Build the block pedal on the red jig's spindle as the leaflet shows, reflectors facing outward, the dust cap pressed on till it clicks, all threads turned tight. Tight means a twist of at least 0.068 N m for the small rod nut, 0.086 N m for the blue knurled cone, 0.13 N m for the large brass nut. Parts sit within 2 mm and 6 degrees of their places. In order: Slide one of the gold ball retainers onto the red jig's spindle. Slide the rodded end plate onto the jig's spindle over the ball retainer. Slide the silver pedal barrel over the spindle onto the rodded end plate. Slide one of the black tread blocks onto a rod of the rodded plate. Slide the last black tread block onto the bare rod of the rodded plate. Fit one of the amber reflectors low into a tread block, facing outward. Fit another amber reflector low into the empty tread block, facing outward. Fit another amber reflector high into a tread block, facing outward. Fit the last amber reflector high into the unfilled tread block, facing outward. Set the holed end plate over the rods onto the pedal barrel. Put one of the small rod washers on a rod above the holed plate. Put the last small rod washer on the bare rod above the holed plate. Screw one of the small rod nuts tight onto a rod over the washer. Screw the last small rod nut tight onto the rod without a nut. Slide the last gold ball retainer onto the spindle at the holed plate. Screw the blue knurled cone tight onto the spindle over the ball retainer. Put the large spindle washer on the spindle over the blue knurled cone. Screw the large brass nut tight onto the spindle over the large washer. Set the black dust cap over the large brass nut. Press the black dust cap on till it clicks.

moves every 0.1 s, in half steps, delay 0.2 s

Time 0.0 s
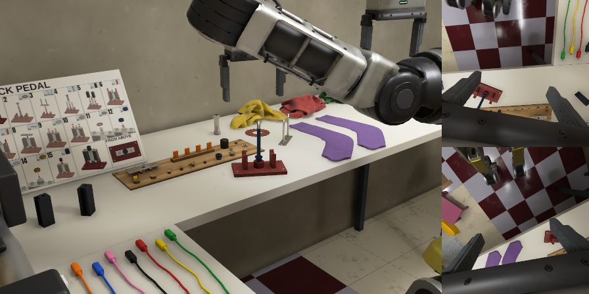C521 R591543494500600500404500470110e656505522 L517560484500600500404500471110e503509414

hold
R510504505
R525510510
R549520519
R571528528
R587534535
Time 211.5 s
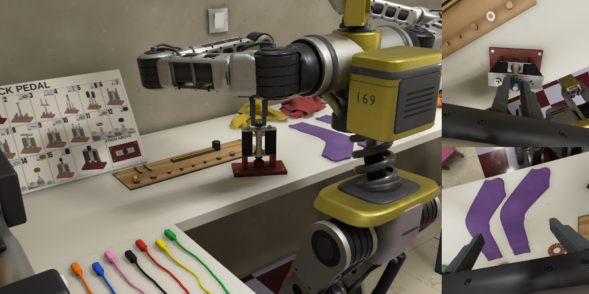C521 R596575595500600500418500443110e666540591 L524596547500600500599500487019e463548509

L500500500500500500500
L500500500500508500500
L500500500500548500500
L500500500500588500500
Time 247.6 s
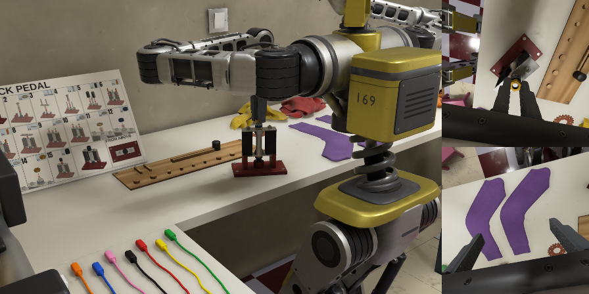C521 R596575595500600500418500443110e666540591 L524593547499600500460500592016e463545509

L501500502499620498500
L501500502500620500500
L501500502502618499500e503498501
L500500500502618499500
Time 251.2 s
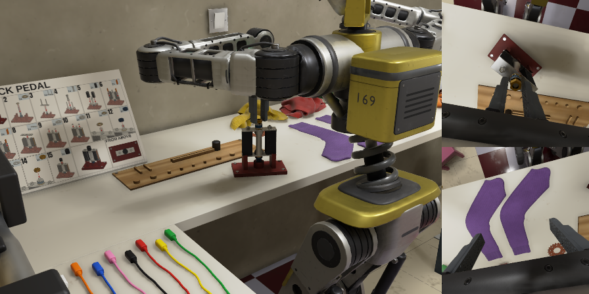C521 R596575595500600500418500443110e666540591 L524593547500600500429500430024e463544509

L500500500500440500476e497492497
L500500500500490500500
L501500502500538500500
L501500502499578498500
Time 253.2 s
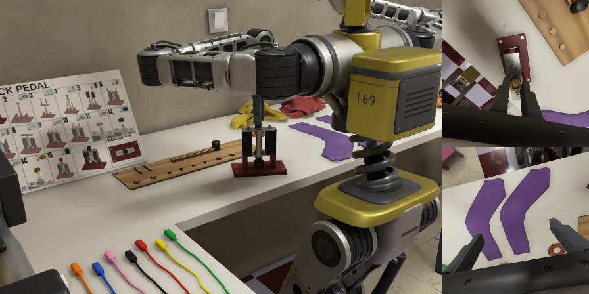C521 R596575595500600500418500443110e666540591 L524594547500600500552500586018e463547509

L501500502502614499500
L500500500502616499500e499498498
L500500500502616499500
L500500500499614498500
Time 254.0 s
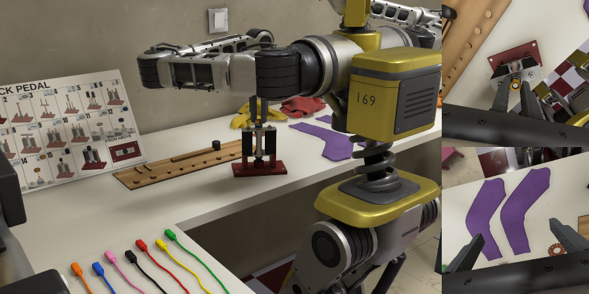C521 R596575595500600500418500443110e666540591 L524594547500600500580500441018e464548509

hold
hold
L500500500500476500510
L500500500500448500506e500492500
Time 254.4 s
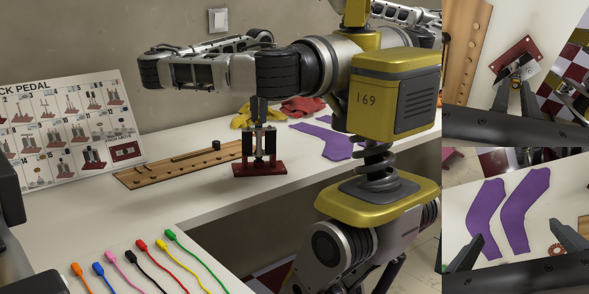C521 R596575595500600500418500443110e666540591 L524594547500600500570500429018e464548509

L500500500500418500500
L500500500500396500500
L500500500500388500500
L500500500500386500500
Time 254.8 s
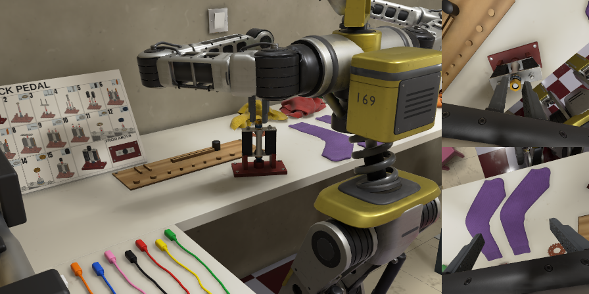C521 R596575595500600500418500443110e666540591 L524594547500600500598500479024e463547509

L500500500500386500500
L500500500500386500500e500492500
L500500500500384500500
L500500500500384500500
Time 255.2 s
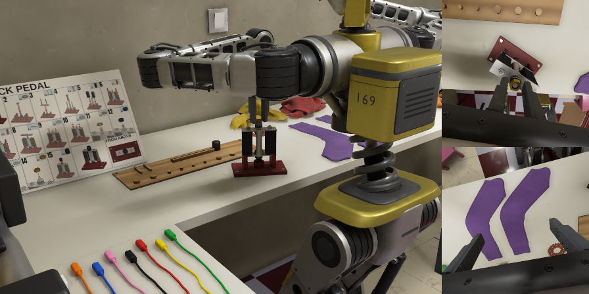C521 R596575595500600500418500442110e665540591 L524594547500600500580500561024e463547509

L500500500500386500500
L500500500498386501500
L500500500498386501500
L500500500500386500500
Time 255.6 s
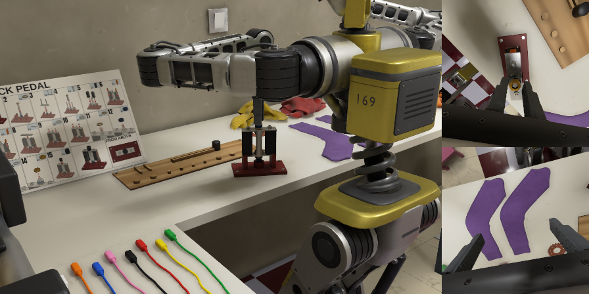C521 R596575595500600500418500443110e665540591 L524594547500600500504500600024e463547509

L500500500500386500500e497492497
L500500500500386500500
L500500500500386500500
L500500500500386500500
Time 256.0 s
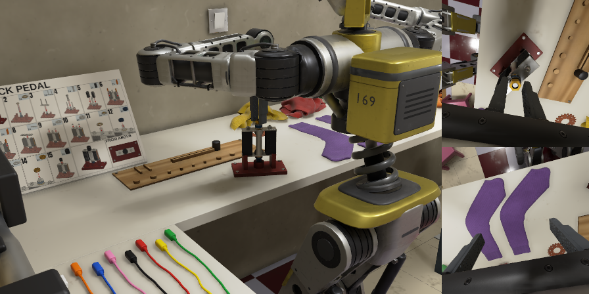C521 R596575595500600500418500443110e665540591 L524594547500600500426500568024e463546509

L500500500500384500500
L500500500500384500500
L500500500500386500500
L500500500500386500500e500490500
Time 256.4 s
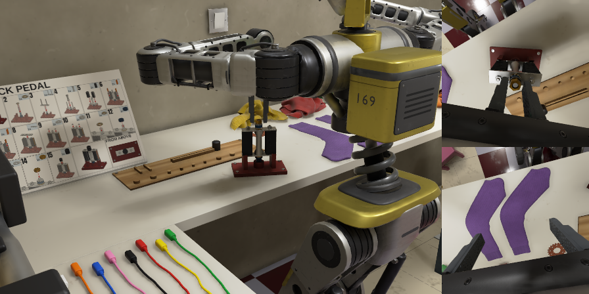C521 R596575595500600500418500443110e665540591 L524594547500600500401500487024e463546509

L500500500500386500500
L500500500500390500500
L500500500500410500500
L500500500500438500476
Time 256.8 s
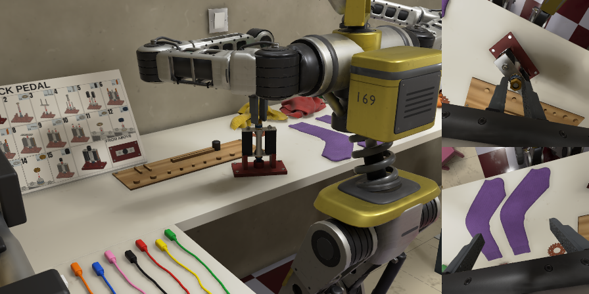C521 R596575595500600500418500443110e666540591 L524594547500600500445500417024e463544509

L500500500500488500500
L501500502500538500500
L501500502500580500500
L501500502500604500500
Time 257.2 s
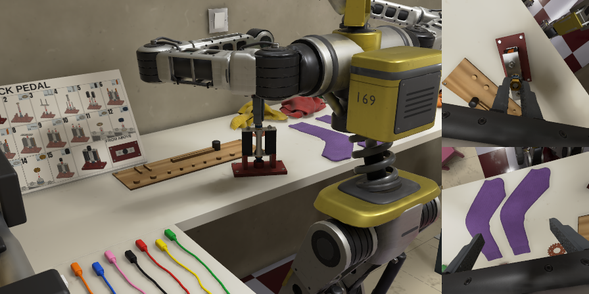C521 R596575595500600500418500443110e666540591 L524594547500600500456500410018e463545509

L500500500500614500500e497496499
L500500500499616498500
L500500500499614498500
L501500502502614499500
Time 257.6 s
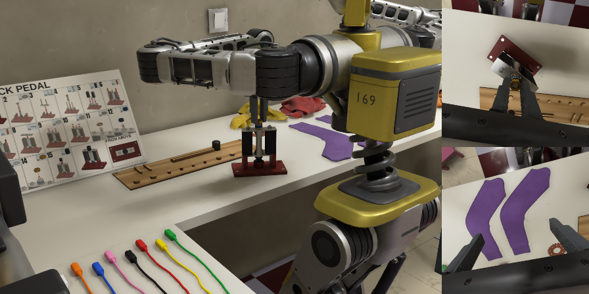C521 R596575595500600500418500443110e666540591 L524594547500600500404500472018e463545509

L500500500502614499500
L500500500500614500500
L500500500500616500500
L500500500500616500500e497498499
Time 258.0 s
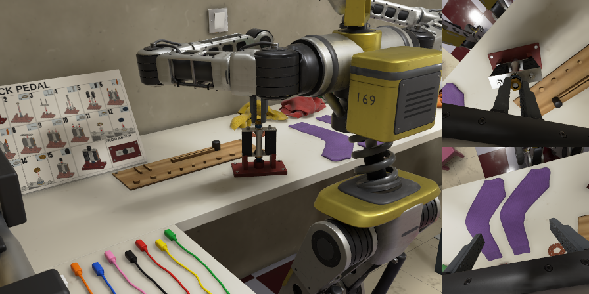C521 R596575595500600500418500443110e666540591 L524594547500600500417500555016e463546509

L500500500500614500500
L498500501500614500500
L498500501500614500500
L498500501502614499500
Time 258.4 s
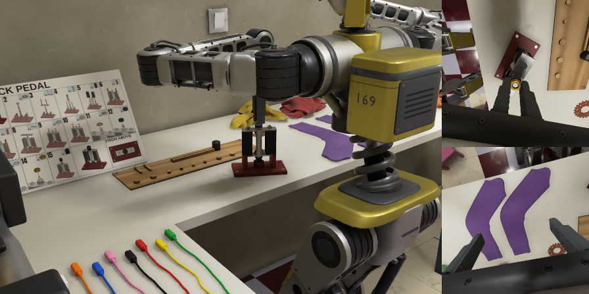C521 R596575595500600500418500443110e665540591 L524594547500600500489500599016e463547509

L498500501502614499500e499496498
L499500503503614501500
L499500503502614499500
L499500503502616499500
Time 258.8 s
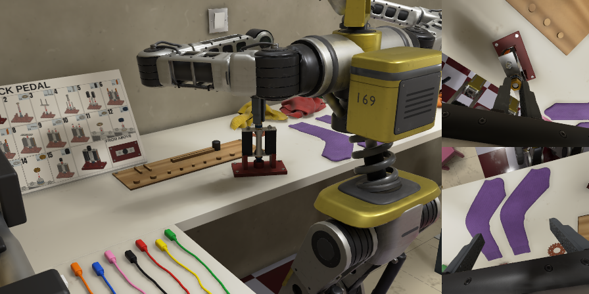C521 R596575595500600500418500443110e666540591 L524594546500600500569500573016e463547509

L499500503502616499500
L499500503502614499500
L501500502502614499500
L501500502502610499500e500496500
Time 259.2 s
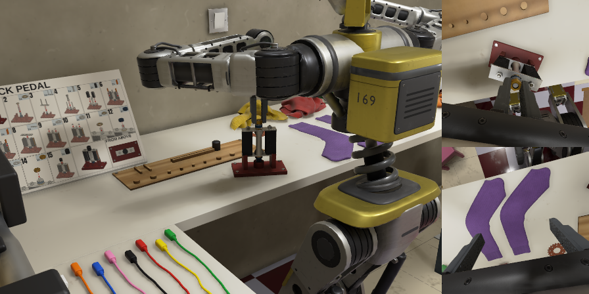C521 R596575595500600500418500443110e666540591 L524594546500600500600500494016e463548509

L501500502502590499500
L501500502500566500500
L501500502500536500500
hold
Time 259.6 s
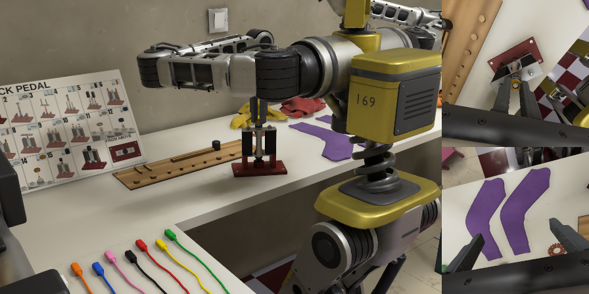C521 R596575595500600500418500443110e665540591 L524594546499600500574500432016e463548509

hold
L501500502502476499510
L501500502500446500508
L500500500500418500500
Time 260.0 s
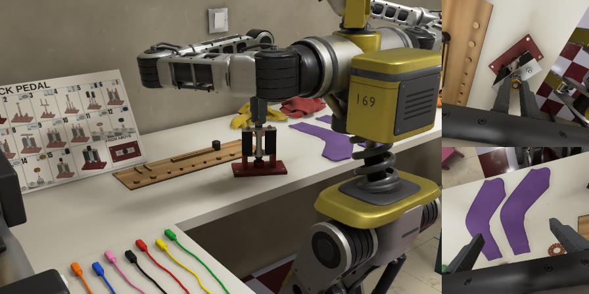C521 R596575595500600500418500443110e665540591 L524594547500600500575501433026e463548509

L500500500500396500500
L500500500500388500500
L502500499500386500500
L502500499500386500500e500492500
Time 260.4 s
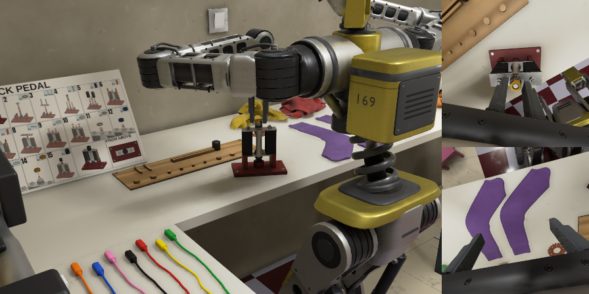C521 R596575595500600500418500443110e665540591 L524594547500600500600500500024e463548509

L500500500500386500500
L498500501500386500500
L500502500500384500500
L500500500500384500500
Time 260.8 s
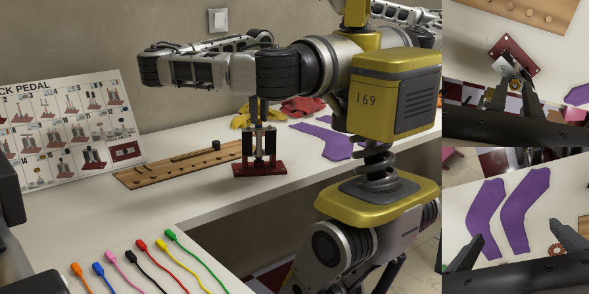C521 R596575595500600500418500443110e666540591 L524594547500600500565500576024e463547509

L500500500500386500500
L500500500498386501500e497492499
L500500500498386501500
L500500500500386500500
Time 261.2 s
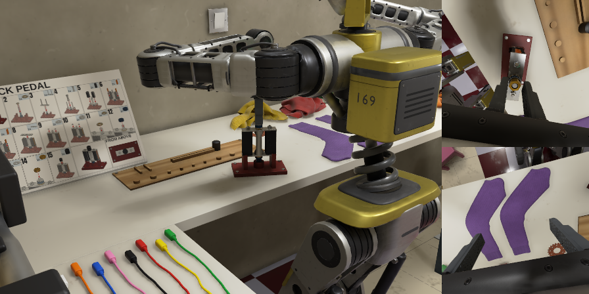C521 R596575595500600500418500443110e666540591 L524594547500600500483500598024e463547509

L500500500500386500500
L500500500500386500500
L500500500500386500500
L500500500500386500500e500492500
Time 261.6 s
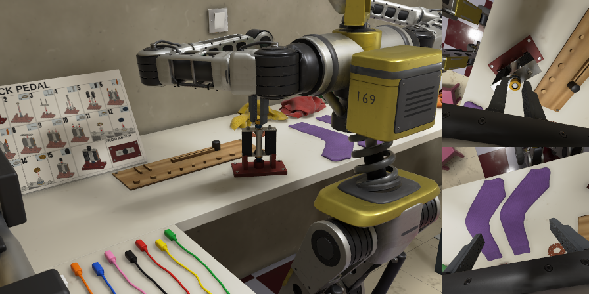C521 R596575595500600500418500443110e666539591 L524594547500600500414500550024e463546509

L500500500500384500500
L500498500500384500500
L500498500498386501500
L500500500498386501500
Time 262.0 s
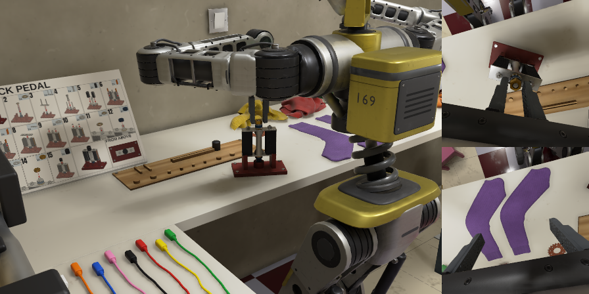C521 R596575595500600500418500443110e666540591 L524594547500600500406500466024e463545509

L500500500500390500500
L500500500500410500500
L500500500500438500476e497492499
L500502500500488500500
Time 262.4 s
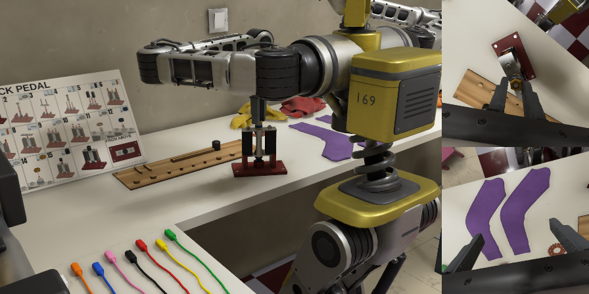C521 R596575595500600500418500443110e666540591 L524594547500600500452500412024e463545509

L500500500502540499500
L501500502502580499500
L501500502500604500500
L500500500500612500500
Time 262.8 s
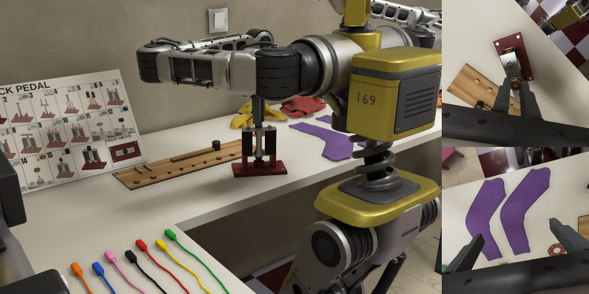C521 R596575595500600500418500443110e666540591 L524594547500600500440500420016e463545509

L500500500500614500500
L500500500500614500500
L500500500500614500500e497498499
L500500500500614500500
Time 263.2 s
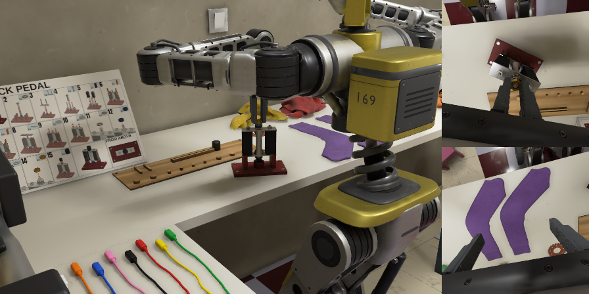C521 R596575595500600500418500443110e666540591 L524594547500600500400500493016e463546509

L500500500500616500500
L500500500499616498500
L500500500499614498500
L500500500500614500500e500500500
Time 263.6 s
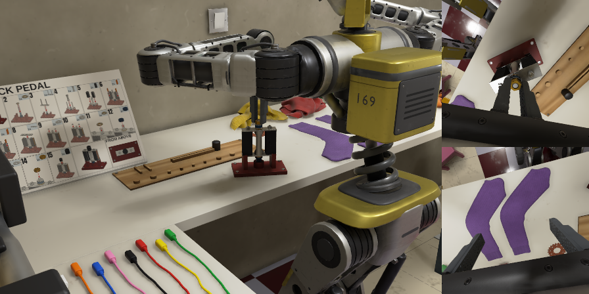C521 R596575595500600500418500443110e665540591 L524594547500600500431500572016e463547509

L500500500500614500500
L500502500500614500500
L500502500500614500500
L500502500500616500500e500498500
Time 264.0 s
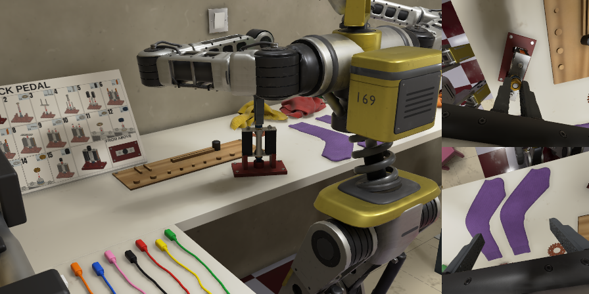C521 R596575595500600500418500443110e666540591 L524594547500600500510500599016e463547509

L501502502500616500500
L501502502499614498500
L501502502499614498500
L501502502502614499500
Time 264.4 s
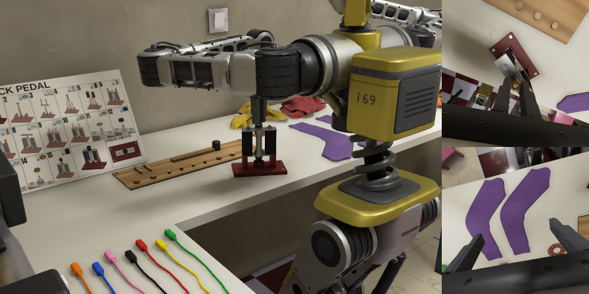C521 R596575595500600500418500443110e666540591 L524594547500600500583500556016e464547509

L501502502502614499500
L501502502500614500500e497498499
L501502502499612498500
L501502502499592498500
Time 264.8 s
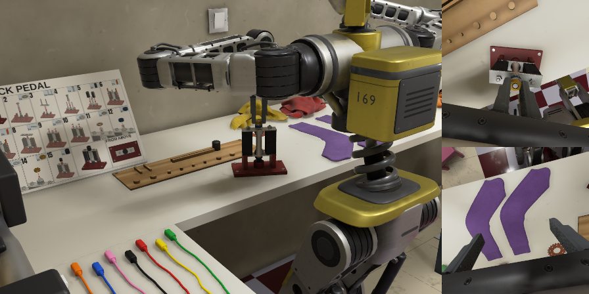C521 R596575595500600500418500443110e666540591 L524594547499600500596501473016e464548509

L501502502500564500500
L501500502502534499500
hold
L501500502500502500500
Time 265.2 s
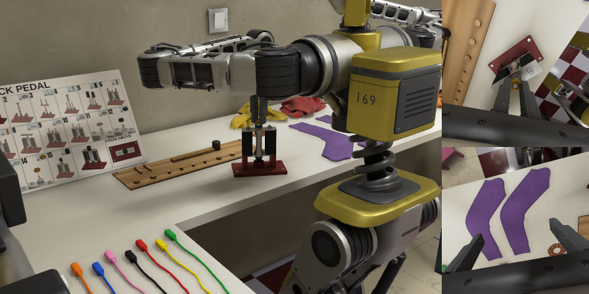C521 R596575595500600500418500443110e666540591 L524594547499600500572500430016e464548509

hold
hold
L501500502500480500510
L501500502500458500508
L500500500500434500500
